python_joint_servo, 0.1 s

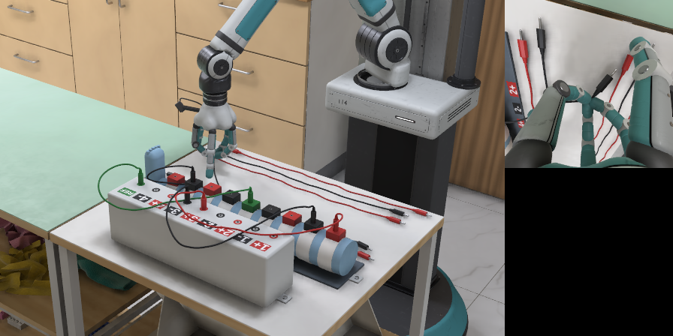R joints 28 26 113 0 41 -166, 491 -226 45, 0 0 -100, -75 67 -1, 0, tips 0 -8 135, 92 -30 144, 5 5 135, -6 4 136, -96 -31 142. Torso joints 608. Base. Camera 1972 957 1006, -72 -52 -46, -59 81 1
arm.servo_j([0.483, 0.450, 1.973, -0.001, 0.713, -2.895])
arm.gripper.move(0.000)
arm.move_thumb(0.000, -0.008, 0.135)
arm.move_index(0.092, -0.030, 0.144)
arm.move_middle(0.005, 0.005, 0.135)
arm.move_ring(-0.006, 0.004, 0.136)
arm.move_little(-0.096, -0.031, 0.142)
torso.move(0.608)
base.move(0.000, 0.000, 0.000)

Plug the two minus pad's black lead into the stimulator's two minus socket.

arm.servo_j([0.480, 0.426, 1.958, -0.001, 0.751, -2.888])
arm.move_thumb(0.000, 0.000, 0.129)
arm.move_index(0.089, -0.029, 0.145)
arm.move_middle(-0.001, -0.001, 0.130)
arm.move_ring(0.000, 0.000, 0.131)
arm.move_little(-0.100, -0.032, 0.140)
